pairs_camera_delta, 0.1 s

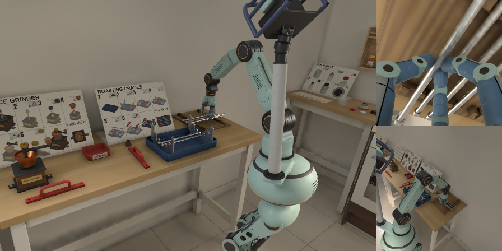R 128 -51 1781, -7 92 39, -60 -35 72, 7, tips 0 -15 147, 7 6 145, -7 6 145. Base. Camera 1604, 6 -92 -39

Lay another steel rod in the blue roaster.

position x=-4 y=-32 z=-24 rotation rx=+0.0 ry=+0.0 rz=+0.0 grip=-6 thumb thumb_x=+0 thumb_y=+8 thumb_z=-4 index index_x=-3 index_y=-5 index_z=-2 middle middle_x=+4 middle_y=-7 middle_z=-3 | base forward=+0 left=+0 turn_left=+0.0
